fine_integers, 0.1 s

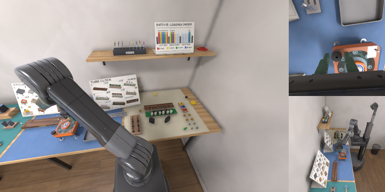R 432 449 109, -1 0 -100, -100 2 1, 37. Base. Head -9 41. Camera -86 -10 723, 74 -11 -66, -15 -99 0
43195,44863,10924,21920,-22410,-13,3681,0,0,0,-1492,7221

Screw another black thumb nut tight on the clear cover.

43182,44869,10931,21925,-22393,-19,4001,2,-14,0,-1490,7221
